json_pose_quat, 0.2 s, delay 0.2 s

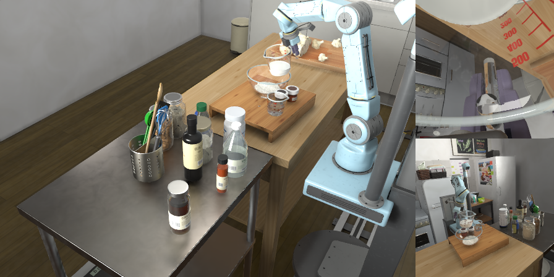R 444 -217 271, -25 -33 -91, 82 -57 -2, 13. Base. Camera -128 1364 969, 45 -68 -58, -83 -55 0
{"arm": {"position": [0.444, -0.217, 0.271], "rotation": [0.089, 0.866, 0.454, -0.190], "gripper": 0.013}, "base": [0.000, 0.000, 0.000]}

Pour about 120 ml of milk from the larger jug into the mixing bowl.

{"arm": {"position": [0.412, -0.284, 0.288], "rotation": [0.116, 0.872, 0.383, -0.281], "gripper": 0.000}}
